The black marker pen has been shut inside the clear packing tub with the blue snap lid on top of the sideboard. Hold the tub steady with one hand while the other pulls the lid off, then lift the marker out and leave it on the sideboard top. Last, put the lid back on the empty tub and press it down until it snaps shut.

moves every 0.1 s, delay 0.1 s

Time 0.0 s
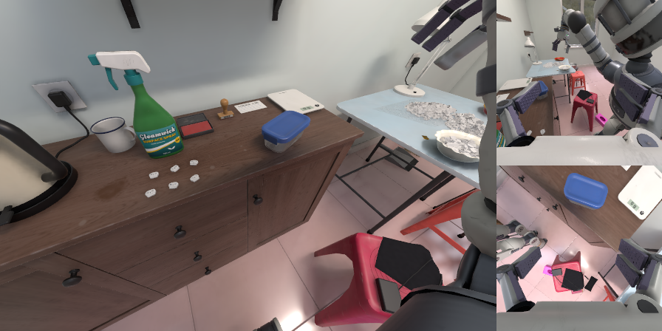C546 R577517333466592519542497591120e537475292 L444503274598508516516500401120e380516200

hold
R500501500
R499505499498497500500
R497511497496494500500
R495518494493489500500e504501503
R493524491490484501500e506501503
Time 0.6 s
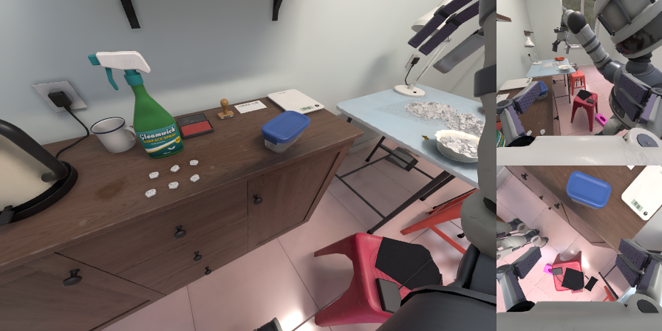C546 R576519332465592516539499592120e537476293 L444503274598508516516500401120e380516200

R492529488487479501500e507502505
R491533486485474502500e507505508
R490535483484468503500e508506509
R489536480483462505500e509506509
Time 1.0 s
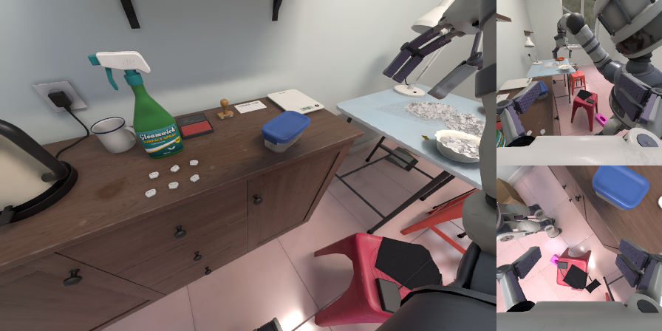C546 R573530328463592491512515598120e539477295 L444503274598508516516500401120e380516200

R490534478483457507500e509506509
R491531479484453509500e509507509
R493528482485450512500e508508509
R495525486486446514500e509508509
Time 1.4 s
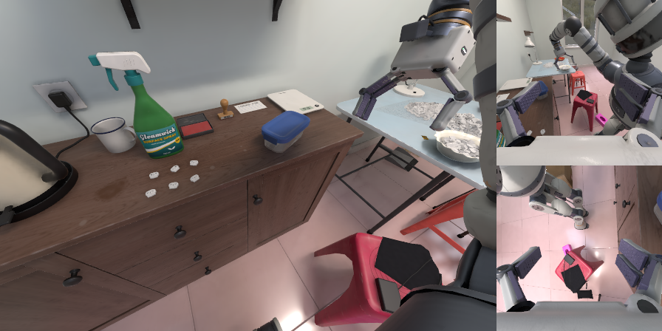C546 R569544320472582450455535582120e543480299 L444503274598508516516500401120e380516200

R497521493487443517500e509507508
R497520501489441519500e509507508
R496518511490441520500e509506506
R493517520492441521500e509506506
